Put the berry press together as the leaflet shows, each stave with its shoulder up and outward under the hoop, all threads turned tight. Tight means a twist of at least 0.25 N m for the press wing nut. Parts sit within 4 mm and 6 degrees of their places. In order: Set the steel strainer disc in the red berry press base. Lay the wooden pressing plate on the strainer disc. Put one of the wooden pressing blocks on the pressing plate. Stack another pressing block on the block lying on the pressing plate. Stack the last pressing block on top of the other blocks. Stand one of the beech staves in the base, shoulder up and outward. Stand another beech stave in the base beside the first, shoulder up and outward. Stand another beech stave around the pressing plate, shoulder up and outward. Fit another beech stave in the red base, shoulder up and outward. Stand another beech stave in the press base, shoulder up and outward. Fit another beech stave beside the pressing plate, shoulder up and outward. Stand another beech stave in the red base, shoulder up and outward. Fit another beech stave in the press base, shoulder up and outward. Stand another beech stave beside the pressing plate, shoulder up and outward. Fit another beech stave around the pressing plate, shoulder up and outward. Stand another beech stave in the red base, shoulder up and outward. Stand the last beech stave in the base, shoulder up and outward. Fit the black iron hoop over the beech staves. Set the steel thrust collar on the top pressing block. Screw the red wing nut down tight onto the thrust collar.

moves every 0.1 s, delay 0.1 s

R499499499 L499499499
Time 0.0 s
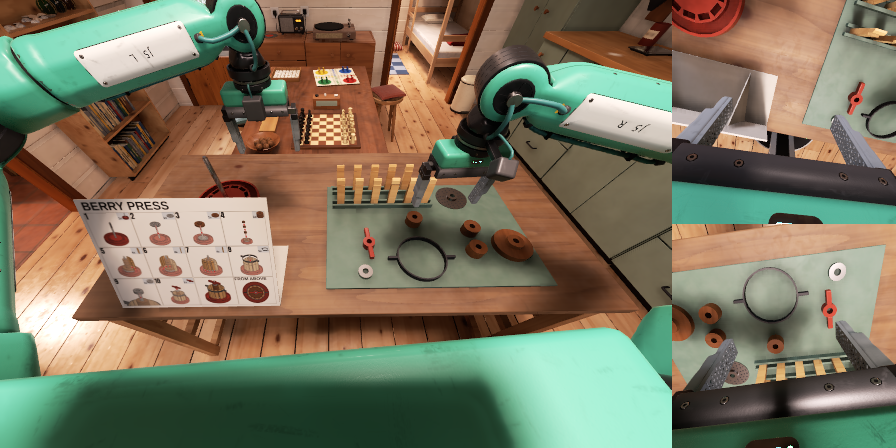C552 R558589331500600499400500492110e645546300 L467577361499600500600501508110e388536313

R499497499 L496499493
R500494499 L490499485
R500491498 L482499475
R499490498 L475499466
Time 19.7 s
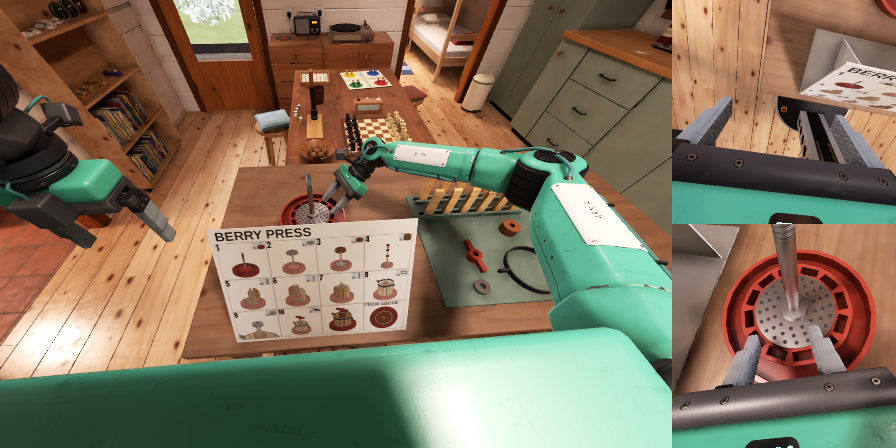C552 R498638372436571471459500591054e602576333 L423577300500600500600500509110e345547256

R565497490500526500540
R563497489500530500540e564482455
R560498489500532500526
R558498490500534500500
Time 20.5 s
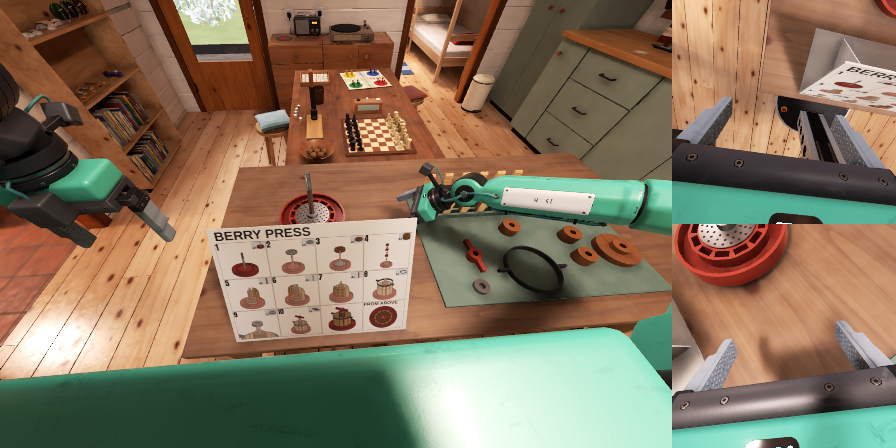C552 R552637365438571535549500587110e652559292 L423577300500600500600500509110e345547257

R552499491499530500500e523509452 Le500500501
R556499491500532499500
R557498491501534499500
R557498492501534500500
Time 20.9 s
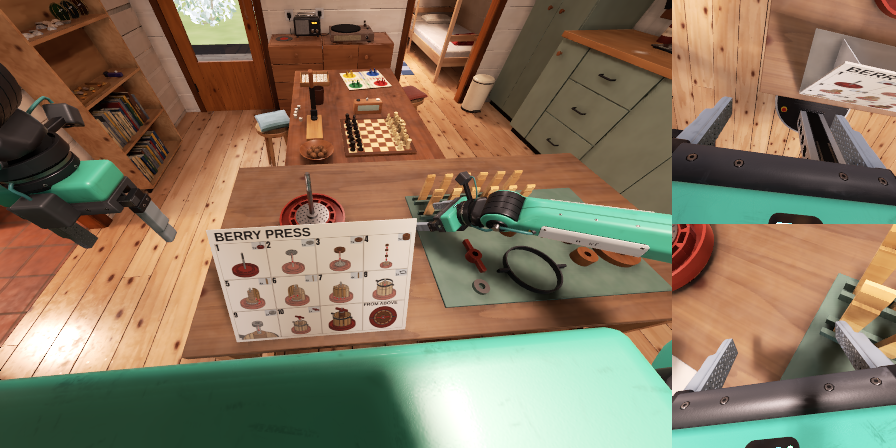C552 R571637362457571555579500562110e659563276 L423577300500600500600500509110e344547257

R558498492501534500500
R558498492500534500500
R557499492500535500500
R557499492501535500500
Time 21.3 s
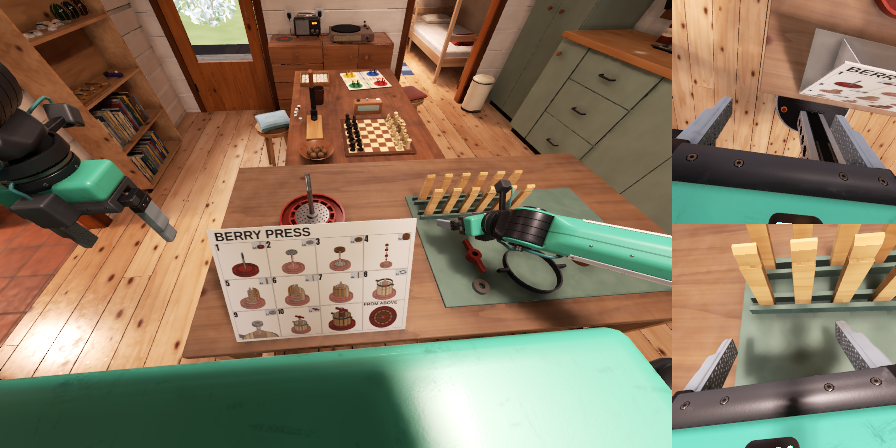C552 R595637359488571569599500517110e663563260 L423577300500600500600500509110e345547257

R557499492501534500500
R556499491500534500500
R557499491499534500500
R556499492500534499500
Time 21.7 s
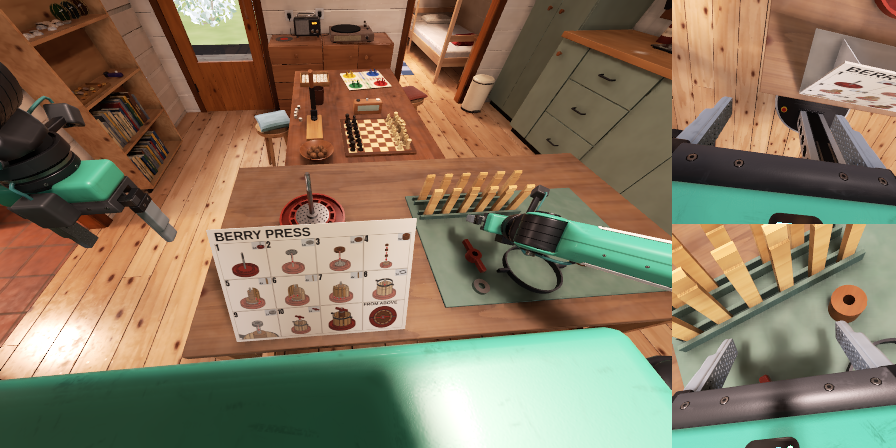C552 R619637356522571567595501468110e664562254 L423577300500600500600500509110e344547257

R556500493500535499500
R556500493500535500500
R555500493499534500500
R555501492499534500500
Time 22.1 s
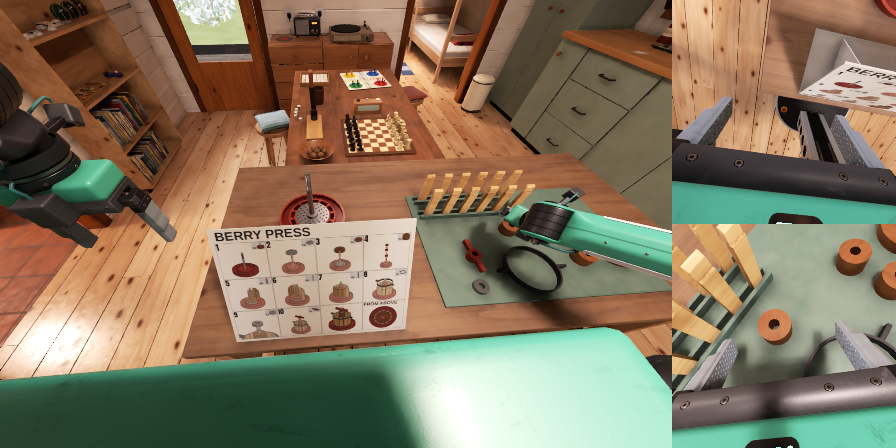C552 R646637353555571545563500422110e664562256 L423577300500600500600500509110e344547257

R555500493500535500500
R555500493500535500500
R555500494500534500500e496500522 Le501500501
R555501494499534500500
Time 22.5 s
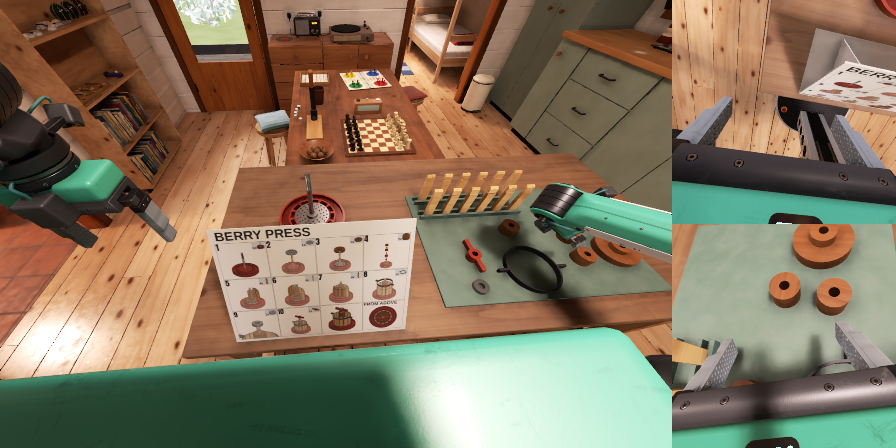C552 R670637351570571513518500402110e663563262 L423577300500600500600500509110e344547257

R557499494500533500500
R557501493500531501500
R555501493500525501500
R550501494500518500500
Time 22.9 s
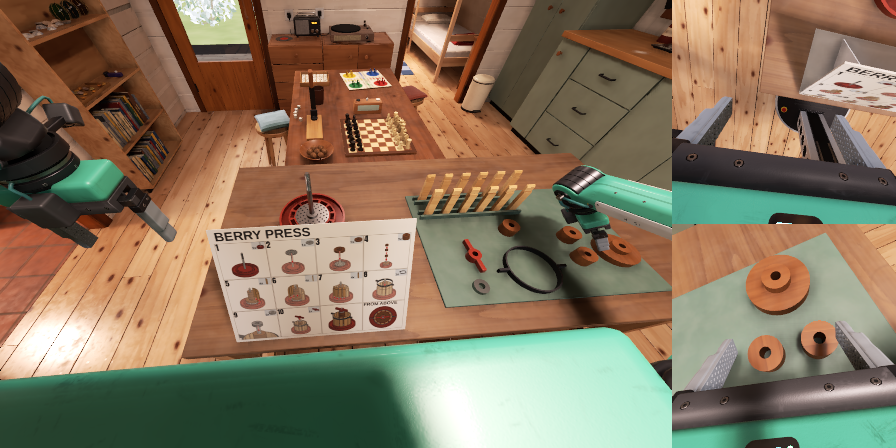C552 R695638349568571481474500404110e661564271 L423577300500600500600500509110e344547257

R542501495500511500500
R534500496500506500500
R525500497
R516501498
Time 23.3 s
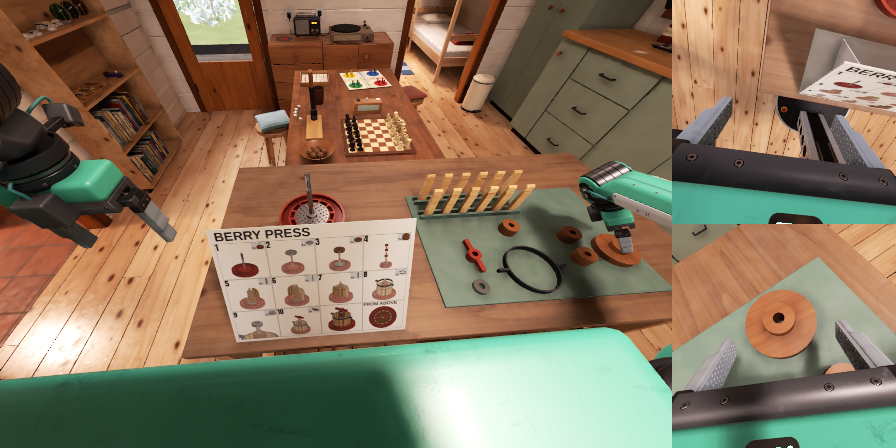C552 R710639347565571473463499407110e659566275 L423577300500600500600500509110e344547257

R507500499500500500500
R502499499
hold
hold
hold
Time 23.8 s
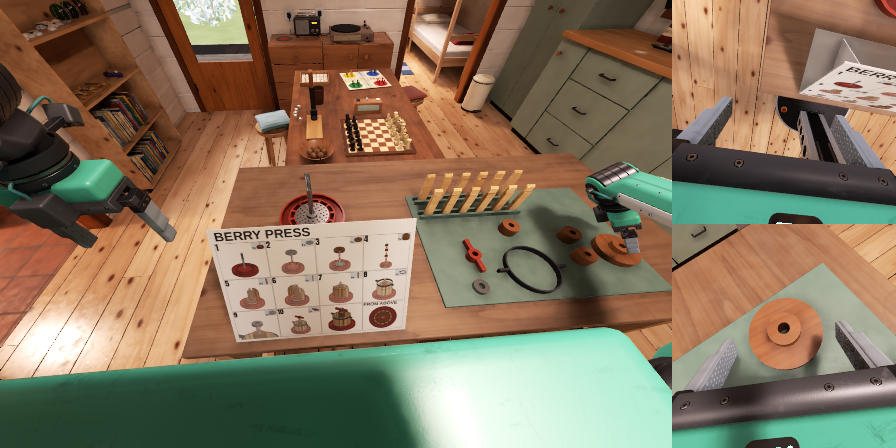C552 R713639347565571473462499407110e659566276 L423577300500600500600500509110e344547257

hold
R498498499
hold
R498498499
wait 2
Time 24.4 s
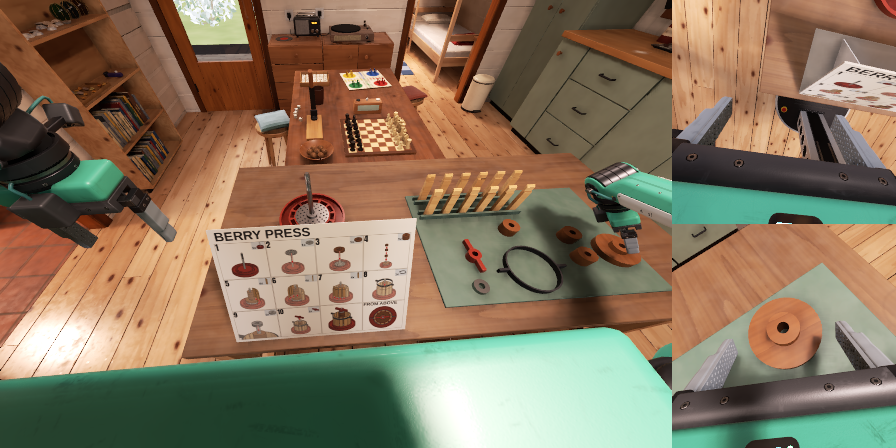C552 R712639347565571473463499407110e659566275 L423577300500600500600500509110e344547257

R500499499501500500460
R504505498
R509511496501500499462e498500506
R513516495e497502508
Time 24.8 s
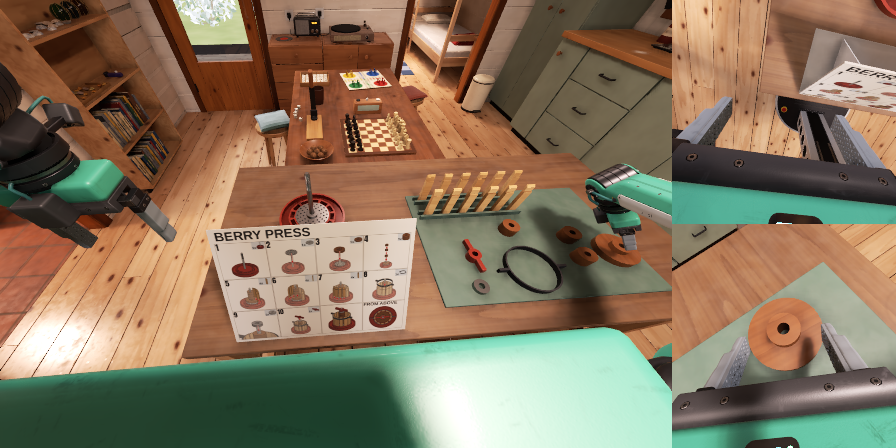C552 R714641347565571473462500407069e659566276 L423577300500600500600500509110e344547257

R514517495
R513516494
R510512495
R506507496
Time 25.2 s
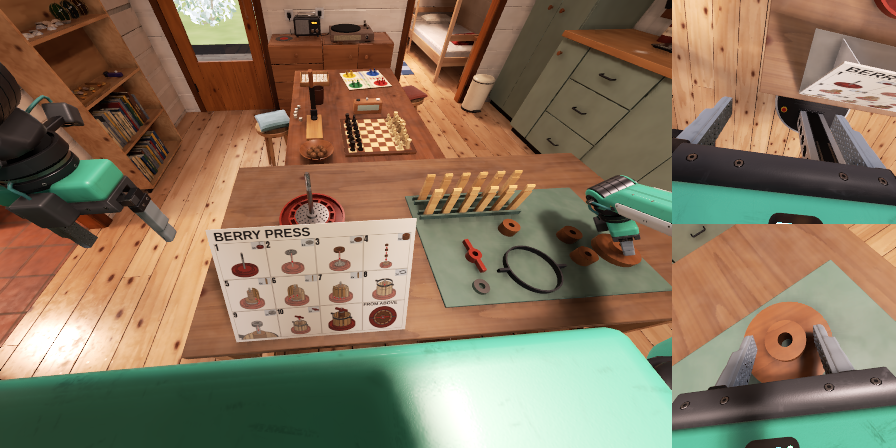C552 R720649344566570474462501407063e657568279 L423577300500600500600500509110e344547257

R502503497500500500460
R500500498500500500460
R499499499500500500460
R499499499500500500490
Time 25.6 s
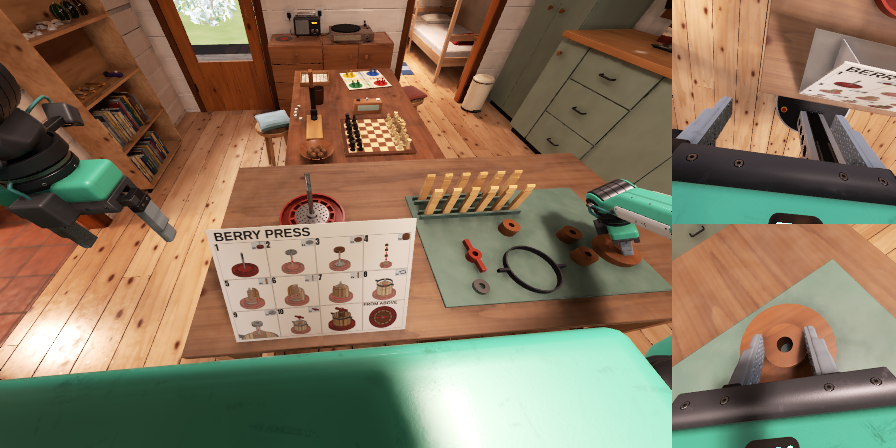C552 R721650344566570473462500407044e657569279 L423577300500600500600500509110e344547257

R499497499500500500490
R497487500500499500490
R492475502
R482463508501496500500
R471458516500492500500
